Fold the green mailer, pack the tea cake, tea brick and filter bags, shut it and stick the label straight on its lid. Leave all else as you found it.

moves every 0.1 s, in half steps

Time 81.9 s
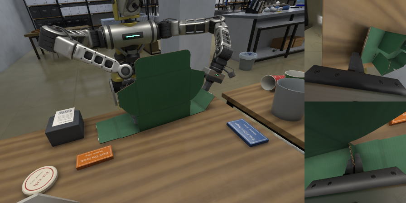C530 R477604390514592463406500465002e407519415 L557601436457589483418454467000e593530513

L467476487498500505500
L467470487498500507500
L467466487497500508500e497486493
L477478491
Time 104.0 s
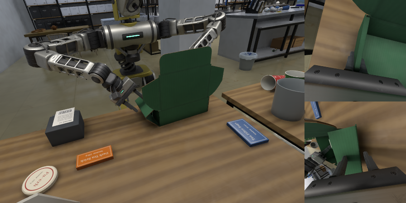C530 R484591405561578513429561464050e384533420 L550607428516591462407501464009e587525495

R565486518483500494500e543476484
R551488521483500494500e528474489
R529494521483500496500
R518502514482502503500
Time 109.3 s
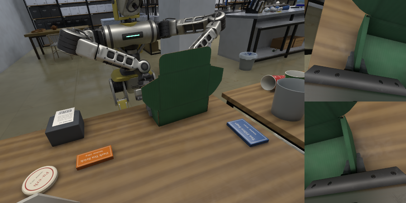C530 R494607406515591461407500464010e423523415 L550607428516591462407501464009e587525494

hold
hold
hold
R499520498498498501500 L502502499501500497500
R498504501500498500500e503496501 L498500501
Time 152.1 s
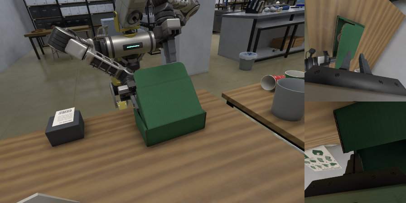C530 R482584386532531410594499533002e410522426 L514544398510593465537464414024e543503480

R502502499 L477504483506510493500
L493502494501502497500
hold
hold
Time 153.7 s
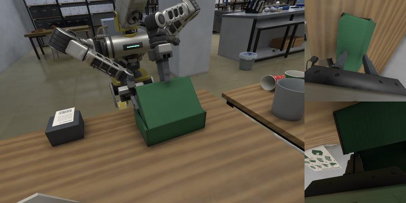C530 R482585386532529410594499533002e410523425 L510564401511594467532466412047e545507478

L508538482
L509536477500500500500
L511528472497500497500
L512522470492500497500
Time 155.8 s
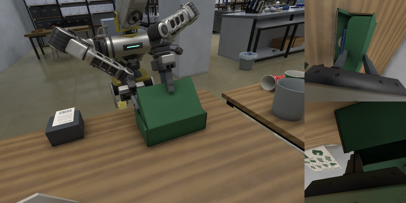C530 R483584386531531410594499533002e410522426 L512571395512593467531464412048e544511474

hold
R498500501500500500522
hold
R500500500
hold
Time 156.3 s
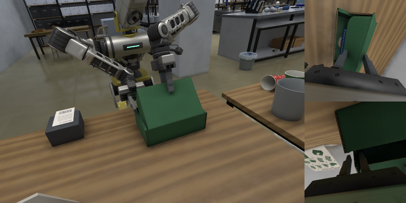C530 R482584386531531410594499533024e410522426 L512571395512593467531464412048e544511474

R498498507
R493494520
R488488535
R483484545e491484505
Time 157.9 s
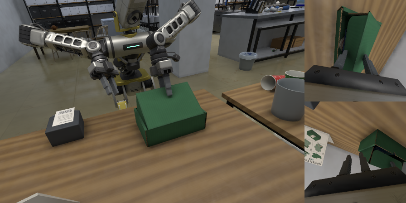C530 R457569394537565434551545573024e368518444 L511579399515589456529454416048e546509476

R473492487507472540500e489516500 L502522506490500495500
R472490487507472540500e497512497 L502520506495500498500
R472490489507472540500 L501516504497500499500
R472490487506472538500
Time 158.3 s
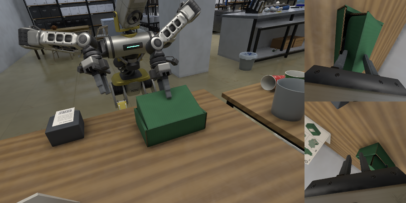C530 R451567392529578445520552583024e367520444 L510582400517586451528448419048e546508477

R473488487504472539500
R471488485504472539500
R477490490505478530500
R490496495503488514500
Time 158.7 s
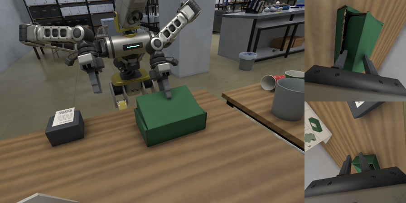C530 R445565389517586452490550586024e369517443 L510582400517585451528448419048e546508477

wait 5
R499502498
hold
hold
hold
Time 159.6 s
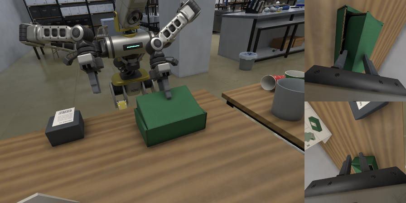C530 R445565389517587453488549586024e369517443 L510582400517585451528448419048e546508477

L499508513512498504520
L493514526522498507500
L493518526524500508500
L491522523524500508500
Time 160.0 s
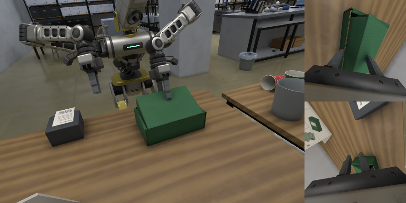C530 R445565389517587453488549586024e369517443 L509584404514591461530459414068e547510476

L494526517524500508500
L495528515524500508500
L496526512520500507500
L497522510515500507500
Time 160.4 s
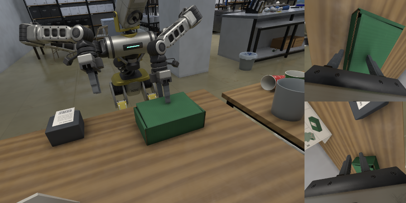C530 R445565389517587453488549586024e369517443 L508589407508597477532475409068e547515473

L498518507
L501516502
L500510500502500499500
hold
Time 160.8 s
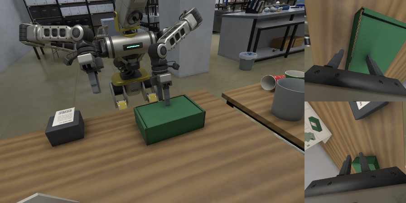C530 R445565389517587453488549586024e369517443 L508592408507598480532479408068e547518472

hold
R460500500500496500506 L502484499
R420500503500490500500 L502466499500498500500
R401500503499488498500 L500446494499490503500
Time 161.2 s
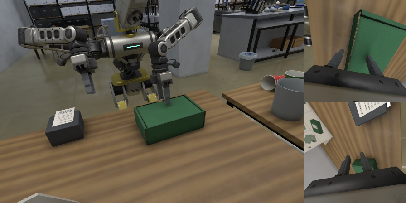C530 R437565389519587453486549586030e362522447 L508589408507598481533479408068e548516473

R403500505499488498500 L501442487498480505500
R403500505500488500500 L507454478498466505500e482480503
R403502505502488499500 L505470474497456508500
R403502505501488497500 L506482472497452510500
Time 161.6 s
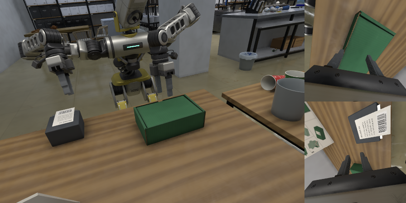C530 R415565390524586455478550584030e349537459 L509579404507598480554480418068e544513474

R406502506499488498500 L508488471497452510500
R410504517495490498500 L506492472497452510500
R419512535492490497500 L508492469495452508500
R445520557485492495500 L506492470495452508500
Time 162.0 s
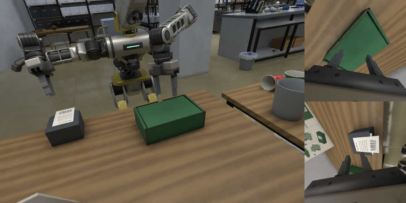C530 R398565393530584455473552581030e342554471 L510577398507598481578483440068e540514471

R475526574480496493500 L506492472497452510500
R495526577478500493500e510606582 L508492471497452510500
R504526571481502494500e520596576 L508492471495452508500
R507520557485500495500e522574564 L506492472495452508500
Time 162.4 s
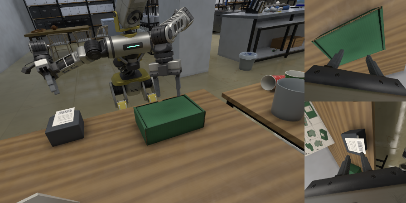C530 R393571408535575444474565571030e344576489 L512575392507598481595488473068e536516468

R506516543488500496500e522552552 L506492472497454510500
R502508523 L508492469497454510500
R501502508 L506492472495452510500
L506492472495452508500
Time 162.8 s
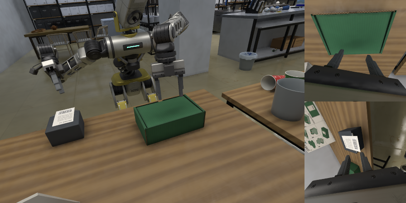C530 R394573416536570439476571567030e347583496 L513573385507598481599496513068e529520465

L507492474497456508500
L502496482498472505500
hold
L502500499
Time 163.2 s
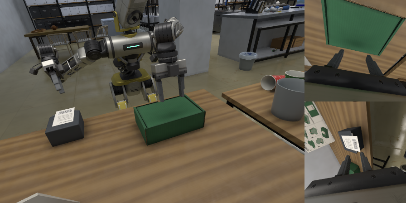C530 R394573416536570439476570567030e347583496 L514572381507598480594500534068e524525463

hold
hold
hold
Re497494508
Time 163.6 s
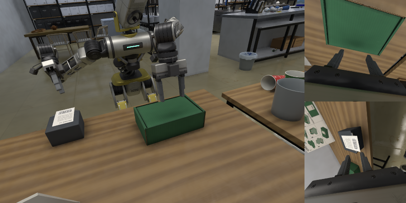C530 R394573416536570439476570567030e347583496 L514572381507598480594500534068e524525463

Re488478519
Re482462526
Re481456529
Re484454530
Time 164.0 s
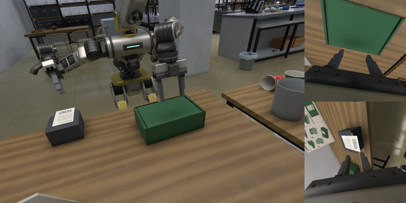C530 R394573416536570439476570567030e344576501 L514572381507598480594500534068e524525463

R500500500e485454529
Re488454524
Re490456523
Re491454523
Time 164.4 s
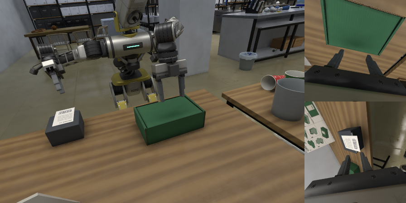C530 R394573416536570439476570567030e341566506 L514572381507598480594500534068e524525463

Re492450524
Re494454519
Re496452519
Re498450518
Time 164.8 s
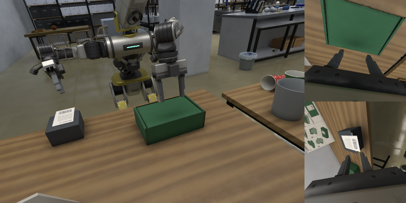C530 R394573416536570439476570567030e340555510 L514572381507598480594500534068e524525463

Re500446517
Re504446516
Re505444513
Re506450511
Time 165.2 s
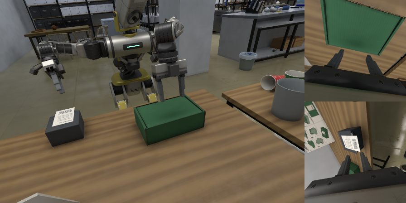C530 R394573416536570439476570567030e340543513 L514572381507598480594500534068e524524463

Re508448510
Re510446509
Re514442508
R500510496490500495500e513458517 L500500500500500500467
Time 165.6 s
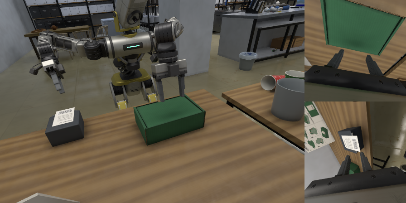C530 R394573416536570439476570567030e343532515 L514572381507598480594500534068e524525463

R502524489472500489500
R501534487460500485500
R502536489455500483500
R504534488453500484500e494520500
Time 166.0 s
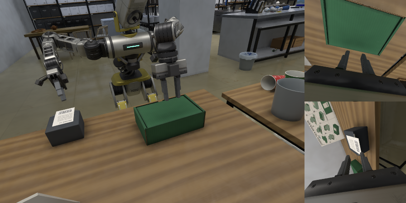C530 R394580414542548423484587546030e344533520 L514572381507598480594500534035e524524463

R502532489455500483500e490516480
R502534489456500485500e484528463
R502534489456500485500e482548451
R506530481463500486500
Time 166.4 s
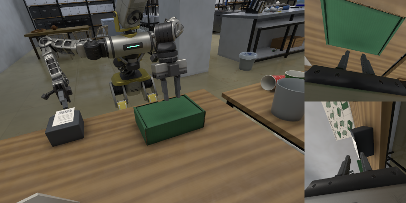C530 R395588411546511412496599511030e341540513 L514572381507598480594500534035e524525463

R516524468472500489500
R520516462483500494500
R517506466
R511500479
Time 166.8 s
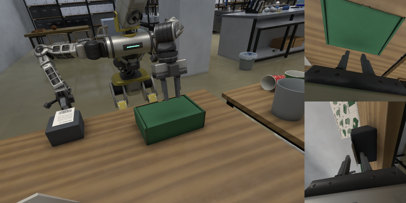C530 R399591403547500412500600499030e338548499 L514572381507598480594500534035e524525463

hold
hold
hold
hold
R500502500500500500470
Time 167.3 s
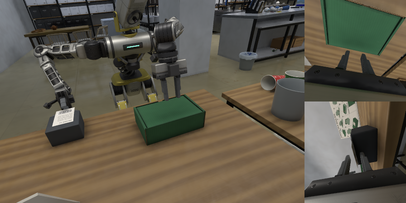C530 R399591403547500412500600500028e338548499 L514572381507598480594500534035e524525463

hold
hold
hold
R500500500
R498488505
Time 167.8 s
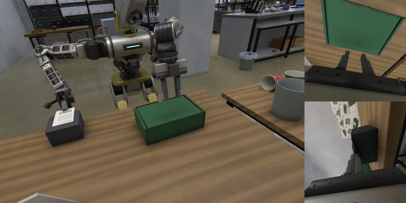C530 R399591403547500412500600499000e338548499 L514572381507598480594500534035e524525463

R494470513
R490450525
R494436524500500500500
R519440495
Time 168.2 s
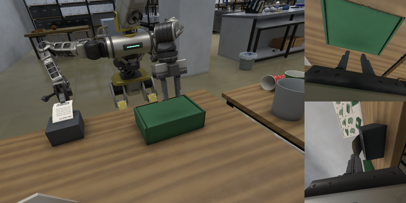C530 R397581407547500411500600500000e339544509 L514572381507598480594500534035e524525463

R550452462
R573466444e490510407 Le500500500
R587480441500498500500
R594490449 L500500500
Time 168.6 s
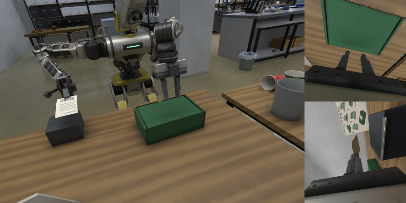C530 R412573397548500412500600500000e338546493 L514572381507598480594500534035e524525463

R598492459
R603494474
R606498485
R607502500500500500500
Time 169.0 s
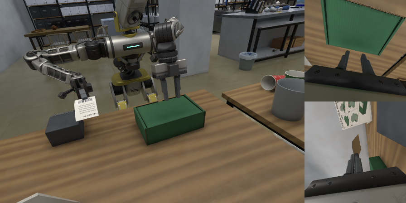C530 R434572390547500412500600500000e344550466 L514572381507598480594500534035e524525463

R607506511e566522387
R607508517e580520390
R608506519e591520397
R607508522e602524408
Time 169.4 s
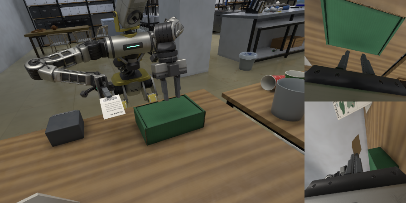C530 R457573393548500412500600500000e361555442 L514572381507598480594500534035e524525463

R606508526e612524419
R605508529e624506427
R606508526e632482435
R606506520e639466449
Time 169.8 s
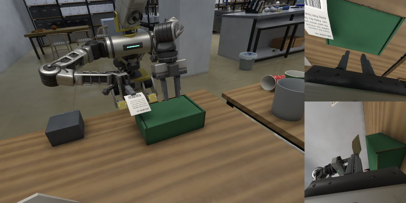C530 R480575398547500412500600500000e387556426 L514572381507598480594500534035e524525463

R606506513e639460466
R596506511e620468482
R583506509e597486495
R564506506e571492501
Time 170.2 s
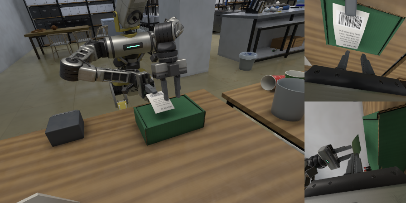C530 R499576400547500412500600499000e413550421 L514572381507598480594500534035e524525463

R546504502e552482502
R524502502e529484502
hold
hold
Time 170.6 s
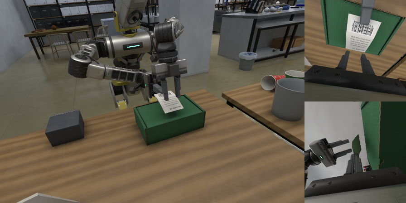C530 R507577401547500412500600500000e421548421 L514572381507598480594500534035e524524463

hold
hold
hold
R499510498 L504500494
R499520498500502500500 L507502489497500499500
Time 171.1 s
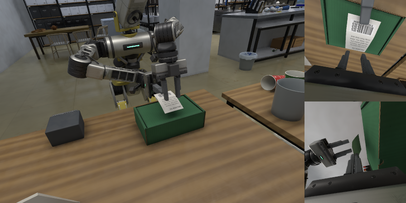C530 R507577401547500412500600500000e421548421 L514572381507598480594500534035e523525462

R501528497 L503512490
R502528499 L501524497
R501528502 L500534500
R500522500 L502538499
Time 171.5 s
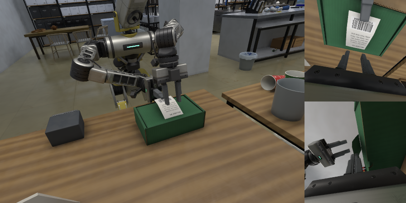C530 R507583400547500412500600500000e422552421 L515576380508598479594500534035e524527462

R500516500 L502540499
R500512500 L500540500
L500536500
L500530500
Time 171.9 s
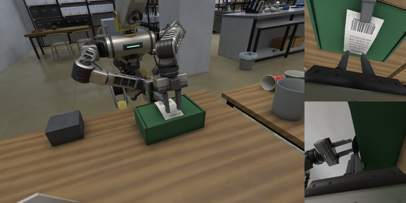C530 R507586400547500412500600500000e423554422 L515585380508598479594500534035e526529462

L500524500
L500518500
L500514500
L500512500
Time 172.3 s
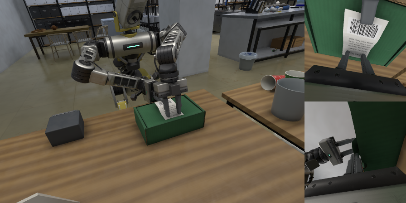C530 R507586400547500412500600500000e423554422 L515589380508597479594500534035e527531461

L500510500
L500510500
hold
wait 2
R500494500500500500513
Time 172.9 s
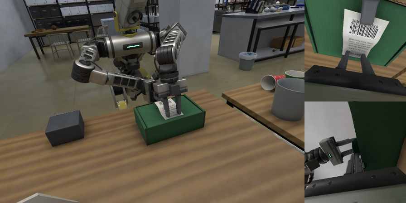C530 R507586400547500412500600500000e423554422 L515589380508597479594500534035e527531461

R497490503
R491492516
R484500530
R474504549503500501500
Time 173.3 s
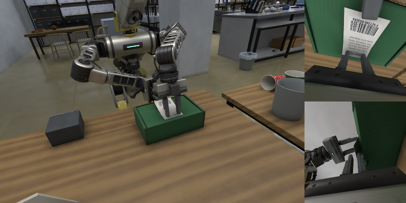C530 R506584403547500412500600500013e422553421 L515589380508597479594500534035e527531461

R473510553508500503500 L501510497
R487524539517500506500
R501538519527500509500
R509536501524500508500 L500510504503500501500
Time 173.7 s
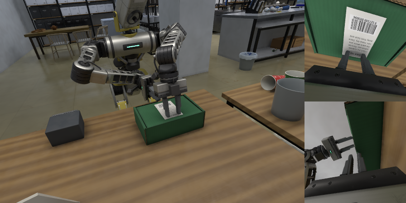C530 R502589412547513413496599512013e422555422 L515589380508597479594500534035e527531461

R510524488517500506500 L496510512505500502500
R507512489 L490512525510500503500
L488512535513500506500
L485512540512500504500
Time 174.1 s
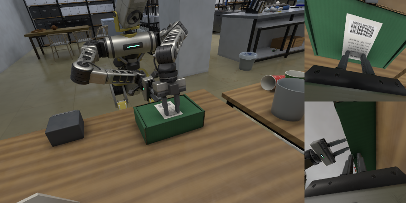C530 R503592411546520414493598519013e421555421 L514589383507598482594500534035e529529462

L482512543
L480512544505502502500
L481512546
L481512546
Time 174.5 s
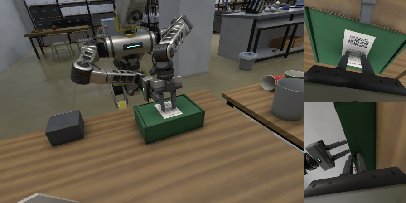C530 R503592411547521414493598520013e421556422 L511589391505599485594500534035e535523465

L483512545
L484510538
R502500495 L485510534
L488510526
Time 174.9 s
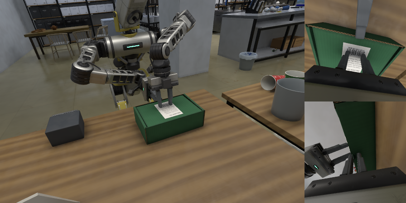C530 R503592411546521414493598520013e421556422 L508590399505599486594500533035e539519468

L492510518
hold
hold
hold
